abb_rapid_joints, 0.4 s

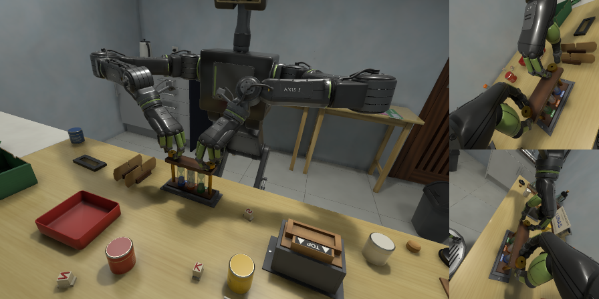R joints 92 45 -90 112 98 -54 -12, 423 -65 135, 0 -1 -100, 23 97 -1, 30, tips 16 24 125, 24 69 126, 6 69 126, -10 40 63, -21 39 58. L joints 98 43 -98 125 63 -64 61, 425 69 133, -2 0 -100, -86 50 1, 26, tips 14 -27 124, 24 -68 125, 7 -67 124, -10 -42 58, -22 -41 52. Torso joints 366. Base. Camera 913 277 466, -83 -29 -48, -37 93 7
T_ROB_R: MoveAbsJ [91.6,45.0,-90.4,111.8,98.2,-54.4,-11.9], vmax, fine, tool0;
T_ROB_R: g_MoveTo 29.8;
T_ROB_R: Set_thumb [15.5,24.4,124.6];
T_ROB_R: Set_index [23.7,69.2,125.8];
T_ROB_R: Set_middle [6.2,69.3,126.0];
T_ROB_R: Set_ring [-9.9,40.3,62.6];
T_ROB_R: Set_little [-21.2,39.1,57.8];
T_ROB_L: MoveAbsJ [98.4,42.8,-98.0,125.5,62.6,-63.7,60.7], vmax, fine, tool0;
T_ROB_L: g_MoveTo 25.9;
T_ROB_L: Set_thumb [14.4,-26.7,124.0];
T_ROB_L: Set_index [23.6,-67.9,125.2];
T_ROB_L: Set_middle [6.6,-67.2,124.4];
T_ROB_L: Set_ring [-9.8,-41.8,57.5];
T_ROB_L: Set_little [-21.9,-41.1,52.2];
Set_torso [365.8];
Set_base [0.0,0.0,0.0];

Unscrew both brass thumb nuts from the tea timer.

T_ROB_R: MoveAbsJ [98.0,43.9,-97.5,123.9,67.5,-58.5,47.9], vmax, fine, tool0;
T_ROB_R: Set_thumb [15.4,24.7,124.6];
T_ROB_R: Set_index [23.7,69.1,125.8];
T_ROB_R: Set_middle [6.2,69.2,126.0];
T_ROB_R: Set_ring [-9.9,40.4,66.1];
T_ROB_R: Set_little [-20.8,38.8,59.5];
T_ROB_L: MoveAbsJ [96.1,46.3,-96.0,114.5,92.9,-49.7,1.8], vmax, fine, tool0;
T_ROB_L: g_MoveTo 29.2;
T_ROB_L: Set_thumb [15.4,-24.7,124.0];
T_ROB_L: Set_index [23.6,-68.3,125.3];
T_ROB_L: Set_middle [6.6,-69.2,125.2];
T_ROB_L: Set_ring [-9.8,-40.8,64.5];
T_ROB_L: Set_little [-21.7,-40.0,57.7];
Set_base [-0.1,-0.3,0.0];
